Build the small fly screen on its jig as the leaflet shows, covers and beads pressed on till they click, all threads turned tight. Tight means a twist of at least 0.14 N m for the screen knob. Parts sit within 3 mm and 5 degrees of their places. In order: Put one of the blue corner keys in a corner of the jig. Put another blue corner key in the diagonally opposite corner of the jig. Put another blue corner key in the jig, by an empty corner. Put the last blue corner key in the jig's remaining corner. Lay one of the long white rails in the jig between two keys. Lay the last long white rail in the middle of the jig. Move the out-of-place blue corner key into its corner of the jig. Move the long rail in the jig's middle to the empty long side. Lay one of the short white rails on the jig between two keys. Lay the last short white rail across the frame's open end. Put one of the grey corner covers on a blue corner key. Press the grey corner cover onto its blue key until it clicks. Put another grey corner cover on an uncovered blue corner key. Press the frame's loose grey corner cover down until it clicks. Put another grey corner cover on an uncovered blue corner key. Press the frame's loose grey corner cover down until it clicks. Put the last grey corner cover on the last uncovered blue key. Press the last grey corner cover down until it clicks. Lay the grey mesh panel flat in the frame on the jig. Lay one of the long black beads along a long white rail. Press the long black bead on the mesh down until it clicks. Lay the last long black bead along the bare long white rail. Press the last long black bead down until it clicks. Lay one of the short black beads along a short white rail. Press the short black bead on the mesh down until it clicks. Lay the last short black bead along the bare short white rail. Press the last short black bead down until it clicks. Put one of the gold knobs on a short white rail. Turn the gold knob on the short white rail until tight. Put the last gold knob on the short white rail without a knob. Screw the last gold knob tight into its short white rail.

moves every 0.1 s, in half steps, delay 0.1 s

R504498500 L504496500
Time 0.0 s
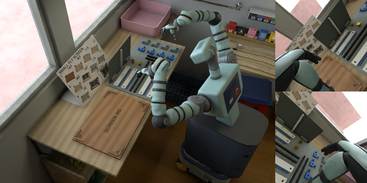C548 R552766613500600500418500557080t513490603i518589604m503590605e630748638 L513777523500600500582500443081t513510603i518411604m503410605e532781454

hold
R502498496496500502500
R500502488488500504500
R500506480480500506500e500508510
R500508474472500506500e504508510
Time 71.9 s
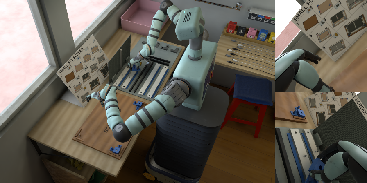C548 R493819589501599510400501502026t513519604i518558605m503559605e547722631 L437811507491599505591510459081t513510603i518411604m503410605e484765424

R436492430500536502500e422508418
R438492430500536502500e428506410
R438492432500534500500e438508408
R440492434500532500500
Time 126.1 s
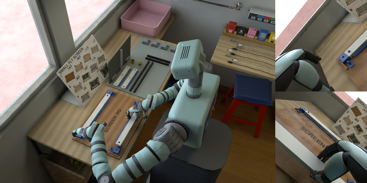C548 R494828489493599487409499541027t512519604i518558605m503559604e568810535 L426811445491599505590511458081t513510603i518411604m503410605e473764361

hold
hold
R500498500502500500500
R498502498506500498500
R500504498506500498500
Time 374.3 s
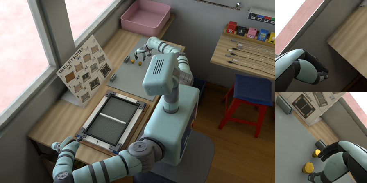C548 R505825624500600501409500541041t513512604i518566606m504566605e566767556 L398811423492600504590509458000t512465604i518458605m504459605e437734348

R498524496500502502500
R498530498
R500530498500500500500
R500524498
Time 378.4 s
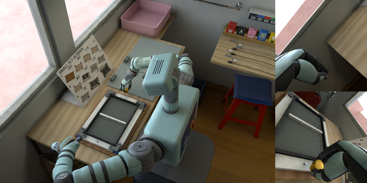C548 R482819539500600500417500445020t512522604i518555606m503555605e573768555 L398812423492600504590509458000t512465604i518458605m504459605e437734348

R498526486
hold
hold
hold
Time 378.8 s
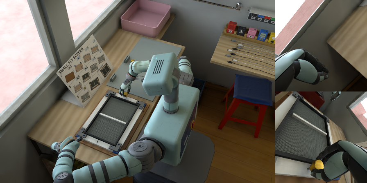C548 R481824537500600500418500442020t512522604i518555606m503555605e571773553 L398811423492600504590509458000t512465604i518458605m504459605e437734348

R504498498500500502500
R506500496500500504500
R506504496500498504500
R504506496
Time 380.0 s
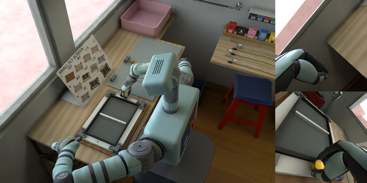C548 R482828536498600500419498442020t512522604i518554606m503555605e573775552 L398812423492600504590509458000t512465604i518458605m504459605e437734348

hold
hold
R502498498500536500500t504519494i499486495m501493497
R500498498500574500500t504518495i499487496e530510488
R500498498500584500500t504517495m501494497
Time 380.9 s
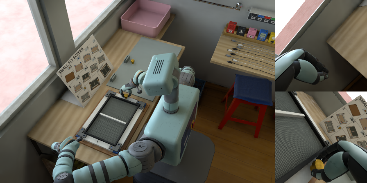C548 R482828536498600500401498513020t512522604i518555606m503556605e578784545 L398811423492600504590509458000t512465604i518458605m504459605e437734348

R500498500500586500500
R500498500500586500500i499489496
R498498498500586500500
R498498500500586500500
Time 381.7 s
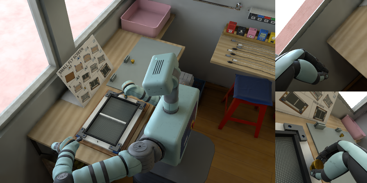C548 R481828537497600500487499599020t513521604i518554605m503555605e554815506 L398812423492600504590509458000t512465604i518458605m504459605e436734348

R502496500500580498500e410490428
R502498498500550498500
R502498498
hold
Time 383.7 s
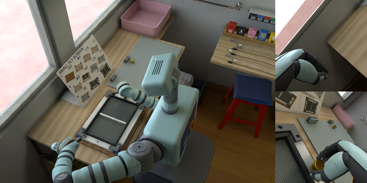C548 R481828537500600501500499600028t513518605i518558606m503559605e546815500 L398812423492600504590509458000t512465604i518458605m504459605e437734348

R506498500498398500500
R504498500498400500500
R502496498498400500500
R502496498498398500500
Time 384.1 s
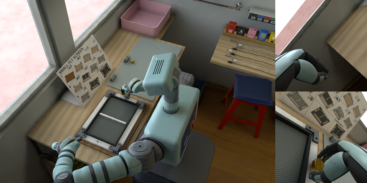C548 R481828537501600501431500573035t513515605i518563606m503563605e567802531 L398811423492600504590509458000t512465604i518458605m504459605e437734348

R502496500496398500500
R502496500496398500500
R502494500498398502500
R502494502498398502500e482426544
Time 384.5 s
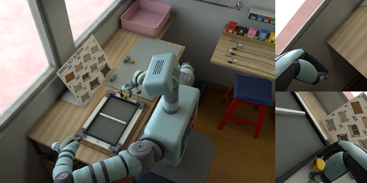C548 R482829536502600501400502504035t513515605i518563606m503563605e576781548 L398811423492600504590509458000t512465604i518458605m504459605e437734348

R500494504498400502500
R498494502498400502500
R498492502498398502500
R500494500498398500500
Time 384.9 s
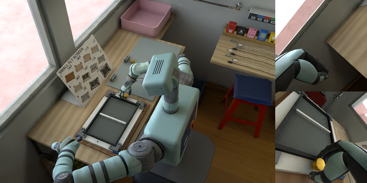C548 R482829537501600501419501442035t513515605i518563606m503563605e570770555 L398811423492600504590509458000t512465604i518458605m504459605e437734348

R500494498498398500500
R498494498500400500500t500504500i500495500m501497500
R500496498500398500500t500506500i500493500m501495500
R500496498500398500500t500506500i500493500m500495500
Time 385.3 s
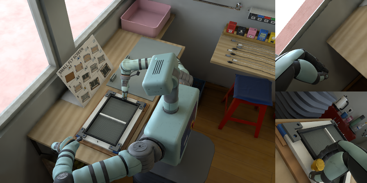C548 R482828537500600500491500400031t513517605i518561606m503562605e554772555 L398811423492600504590509458000t512465604i518458605m504459605e437734348

R500494498500398500500t500505500m500495500
R500494500502406500500t500502500i500496499m500499500
R498496500502442500500t500507498i499494498m500498499
R500496498502486498500t500513496i499491497m500497498
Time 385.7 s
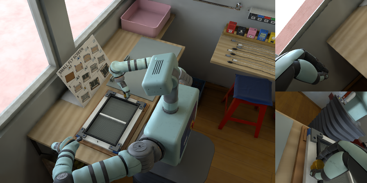C548 R482828537500600500557500418023t513521605i518556606m503558605e538770553 L398812423492600504590509458000t512465604i518458605m504459605e437734347

R502496498500538500500t500509498i500492498
R502496498500580500500t500509498i500492498m500497499
R502496500500598500500e570514508
R502496500500600502500t502510498i499492498
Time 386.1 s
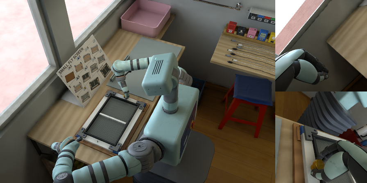C548 R482828537501600500533500406021t512522604i518555605m503557605e542771554 L398812423492600504590509458000t512465604i518458605m504459605e437734347

R502496500500600502500t502512497i499491497m500496499
R500496500500602500500t502513496i499490497
R500498498500600500500t502514496i499489497m500495499
R500496500500600502500
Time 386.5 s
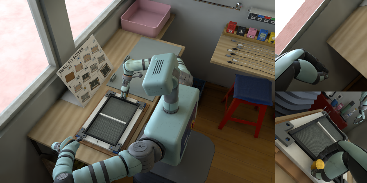C548 R482828537501600501450501413020t512523604i518555605m503557605e560772555 L398811423492600504590509458000t512465604i518458605m504459605e437734347

R500496500502600502500e562486496
R502498500502600502500
R502498498500600502500e538520482
R502498498500600502500
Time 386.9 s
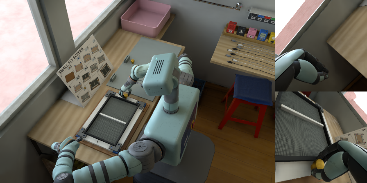C548 R482828537501600501404501471020t512523604i518555606m503556605e573769555 L398812423492600504590509458000t512465604i518458605m504459605e437734348

R500498500500602502500t502513497i499490497m501496499
R500496500502602502500
R500496502502602500500t503512497m501497499
R500498502502602500500t503511497i499491498e450604424
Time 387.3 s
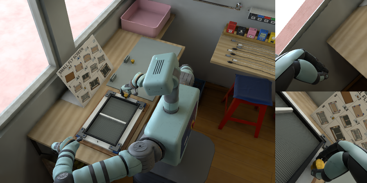C548 R481828537500600499407501536020t512523604i518555605m503556605e575783546 L398811423492600504590509458000t512465604i518458605m504459605e437734348

R500498500504602500500t502510498i499492498
R500496500504602500500t502509498m500498499
R500496500502602500500i499493498
R500496500502602500500t501509498
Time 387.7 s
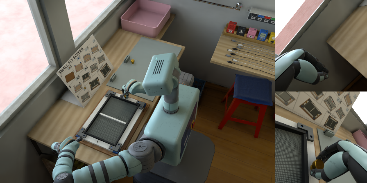C548 R481828537499600500467500594021t513522605i518555606m504556605e563805527 L398812423492600504590509458000t512465604i518458605m504459605e437734348

R502496500502602498500i499494498m500499500
R502498498502594496500
R504498494502558496500
R504498496502520498500t502510497i500493498m500498499
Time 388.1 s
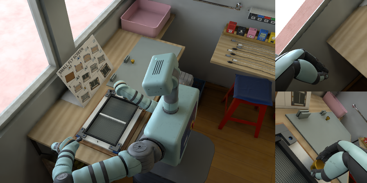C548 R481828537500600500536500593021t512522605i518555605m503557605e540814495 L398812423492600504590509458000t512465604i518458605m504459605e437734348

Rt503511497m500497499
Rt502507498i500494498m500498499
Rt502509498i499493498
hold
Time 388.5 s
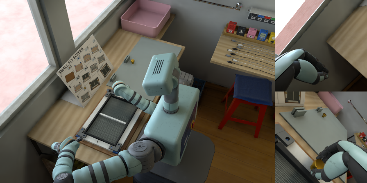C548 R481828537500600501540500592021t513522604i518555605m503556605e537814492 L398811423492600504590509458000t512465604i518458605m504459605e437734348

Rt501505499i500496499m500499500
Rt501500500i501500500m500500501
R502496498t500499500i500501500m500501500
Rt500498500i500502500m500502500
R502496500500478500500t500498500i500502500m500503500
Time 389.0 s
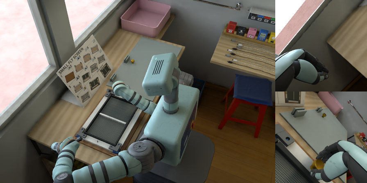C548 R481828537500600501540499592023t513521604i519556606m503557605e537814491 L398812423492600504590509458000t512465604i518458605m504459605e437734348

R502496500500442500500t500497500i500503500m500503500e564506574
R504496500498418500500t500496500i500505500m500504500
R506498500498408500500i499504500e601470640
R504498500498406500500
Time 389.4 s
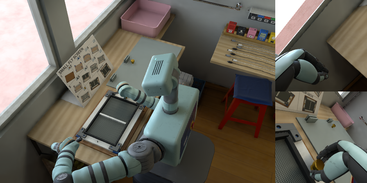C548 R481828537501600501504499600030t513518604i519560606m503561605e548814505 L398812423492600504590509458000t512465604i518458605m504459605e437734347

R504500500498408500500
R502498500498408500500
R502496500496406500500
R502496498496406500500
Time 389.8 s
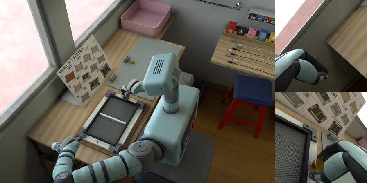C548 R481829537501600502438499579034t513516604i518562606m503563605e567799534 L398811423492600504590509458000t512465604i518458605m504459605e437734348

R502494500498408502500
R502494500498408502500
R502496500498406500500
R500494502498408500500
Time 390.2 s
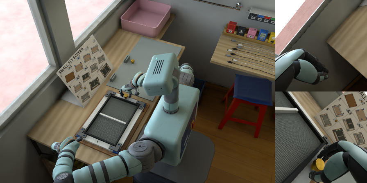C548 R482829536501600501402501520034t513516604i518562606m503563605e576779549 L398811423492600504590509458000t512465604i518458605m504459605e437734348

R500494502498410502500
R500494502498408502500e464474518
R498494502498408502500
R498494500498408500500
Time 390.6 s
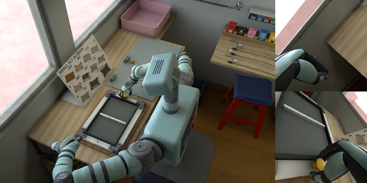C548 R482829537501600502412502452034t513516604i518562606m503563605e571766556 L398812423492600504590509458000t512465604i518458605m504459605e436734348

R500494498498408500500
R500494498498408500500
R500496498500408500500
R498496500500408500500t500505500i500494500m500495500
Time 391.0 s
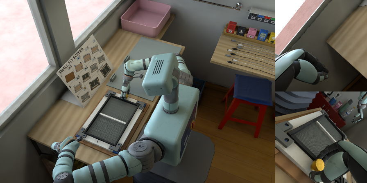C548 R482828537500600500463500407034t513516604i518562606m503563605e559769556 L398811423492600504590509458000t512465604i518458605m504459605e437734348

R500496500500408498500
R500496498502408498500t500505500i500494500m500495500
R500496498502408500500t499504500m500496500
R500496500502428500500t500503499i500497499m500499499
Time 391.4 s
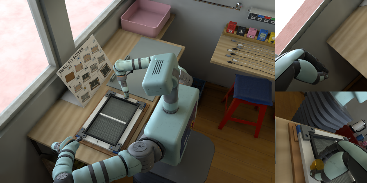C548 R482828537500600499532499405025t513520604i518557606m503558605e542770555 L398812423492600504590509458000t512465604i518458605m504459605e437734347

R500496500502466498500t500508498i500493498m500498499
R502496500502512498500t501511497i500491497m500497499
R504498500502558500500t500508498i500493498m500498499
R504498500502584502500t500509498i499493498m501497499
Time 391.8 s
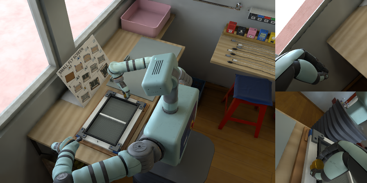C548 R481828537501600500556499417021t513522604i518556605m503556605e536769554 L398812423492600504590509458000t512465604i518458605m504459605e437734347

R502496500502592500500t501510498
R502496498500592500500t502512497i499492498
R502498498500594502500t503513497i500491498m500496499
R502498498500594502500t503514496
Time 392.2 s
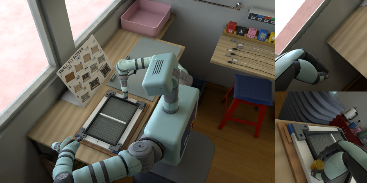C548 R482828537501600501502501400021t512522604i518556605m504556605e551770556 L398811423492600504590509458000t512465604i518458605m504459605e437734347

R502496500500592502500i499490497
R502498500500592502500e564488498
R502498500500594500500
R502498498500594500500e544486498
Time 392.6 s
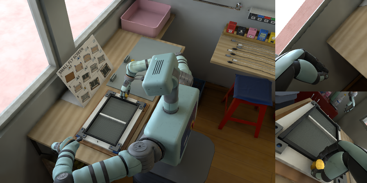C548 R482828537501600501431501428020t512522604i518555605m503556605e566767556 L398811423492600504590509458000t512465604i518458605m504459605e437734347

R502498498500592502500
R502498498500592502500e530536480
R502498498500592502500
R500498498502594502500
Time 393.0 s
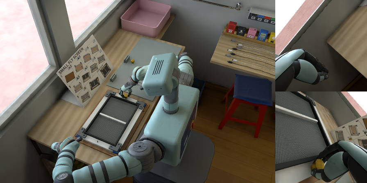C548 R482829536501600500401501489020t513523604i518556605m503556605e574768554 L398812423492600504590509458000t512465604i518458605m504459605e437734348

R500498500502594502500
R500496500502594502500
R500496500502594500500
R502498500502594500500
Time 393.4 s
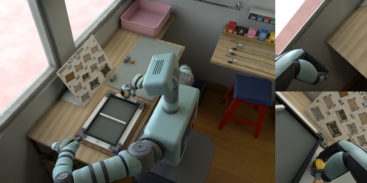C548 R481828537500600500417500556020t513523604i518556605m503556605e573786545 L398811423492600504590509458000t512465604i518458605m504459605e437734348

R502498498502594500500
R500496498502594500500
R500496500502594500500
R500496500502594500500e397562330
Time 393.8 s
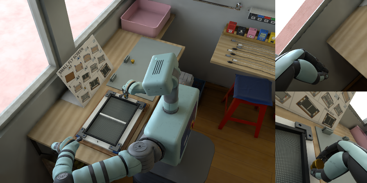C548 R481828537500600499473501596020t513523604i518556605m503556605e559807525 L398812423492600504590509458000t512465604i518458605m504459605e437734348

R502496500502594500500t503513497
R504498496502572498500e411504384
R504498494502534496500
R504498498502510498500
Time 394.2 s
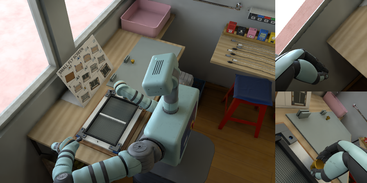C548 R481829537499600499536501593021t514522604i518556605m503556605e538814494 L398812423492600504590509458000t512465604i518458605m504459605e437734348

hold
Rt501511497i500491498m500498499
Rt501509498i500493498
Rt500507499i500494499m500499500
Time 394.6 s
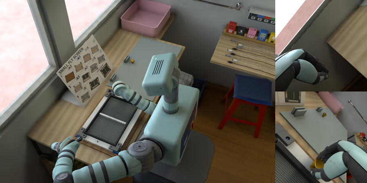C548 R481829537500600500540500592020t515522604i518556605m503556605e537814491 L398811423492600504590509458000t512465604i518458605m504459605e437734347

Rt500502499i499498499m500499500
R502498500500498500500t500499500i499500500m500501500
Rt500499500i500501500
R502496500500494500500t500498500i500502500m500502500
R500496500500462500500t500498500i500502500m500503500
